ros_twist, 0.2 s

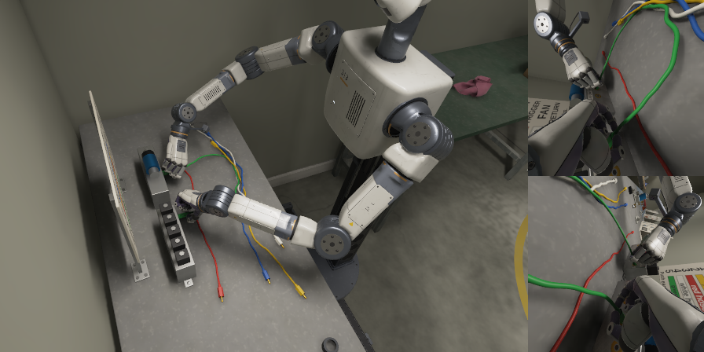R 614 -240 36, 56 1 -83, -1 100 0, 0, tips 18 35 105, 19 57 107, 6 44 70, -10 41 61, -21 39 55. L 611 -49 35, 51 1 -86, -2 100 0, 0, tips 18 -35 105, 20 -56 107, 7 -44 70, -10 -40 61, -21 -39 55. Base. Camera 716 612 1026, -32 -56 -76, -91 40 9

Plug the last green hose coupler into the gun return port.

right_twist: {linear: {x: 0.000, y: 0.000, z: 0.000}, angular: {x: 0.00, y: 0.00, z: 0.00}}
right_gripper: {position: 0.005}
right_thumb: {thumb_x: -0.005, thumb_y: -0.003, thumb_z: 0.001}
right_index: {index_x: -0.001, index_y: 0.011, index_z: -0.001}
right_middle: {middle_x: 0.000, middle_y: 0.000, middle_z: 0.000}
right_ring: {ring_x: 0.000, ring_y: 0.000, ring_z: 0.000}
right_little: {little_x: 0.002, little_y: -0.001, little_z: 0.008}
left_twist: {linear: {x: -0.003, y: 0.002, z: 0.000}, angular: {x: 0.00, y: 0.00, z: 0.00}}
left_gripper: {position: 0.006}
left_thumb: {thumb_x: 0.000, thumb_y: 0.000, thumb_z: 0.000}
left_index: {index_x: -0.005, index_y: -0.010, index_z: -0.002}
left_middle: {middle_x: 0.000, middle_y: 0.002, middle_z: 0.005}
left_ring: {ring_x: 0.000, ring_y: 0.000, ring_z: 0.000}
left_little: {little_x: -0.002, little_y: -0.003, little_z: 0.007}
cmd_vel: {linear: {x: 0.000, y: 0.000}, angular: {z: 0.00}}
